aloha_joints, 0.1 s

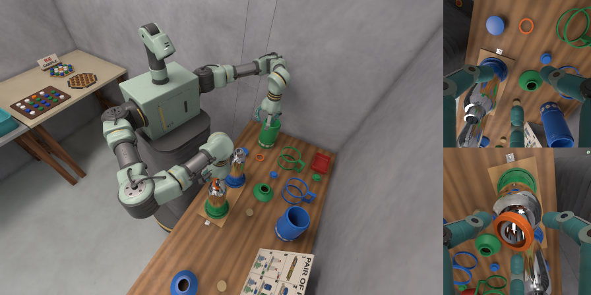R joints 97 22 -90 113 -118 109 85, 415 -43 280, 0 0 -100, -88 47 0, 68, tips 0 -42 147, 36 21 147, -36 21 147. L joints 99 68 -78 124 -123 132 76, 370 329 344, 0 -1 -100, 42 91 -1, 61, tips 0 39 147, 34 -19 147, -34 -19 147. Torso joints 426. Base. Camera 698 -355 1025, -42 47 -78, 71 70 4
[1.731, 1.178, -1.359, 2.170, -2.151, 2.302, 1.328, 0.43, 0.000, 0.039, 0.147, 0.034, -0.019, 0.147, -0.034, -0.019, 0.147, 1.695, 0.381, -1.567, 1.981, -2.063, 1.904, 1.477, 0.48, 0.000, -0.042, 0.147, 0.036, 0.021, 0.147, -0.036, 0.021, 0.147, 0.426, 0.000, 0.000, 0.000]

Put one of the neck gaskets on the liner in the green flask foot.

[1.731, 1.178, -1.359, 2.170, -2.151, 2.302, 1.328, 0.43, 0.000, 0.039, 0.147, 0.034, -0.019, 0.147, -0.034, -0.019, 0.147, 1.697, 0.372, -1.573, 1.955, -2.046, 1.914, 1.454, 0.48, 0.000, -0.042, 0.147, 0.036, 0.021, 0.147, -0.037, 0.021, 0.147, 0.426, 0.000, 0.000, 0.000]
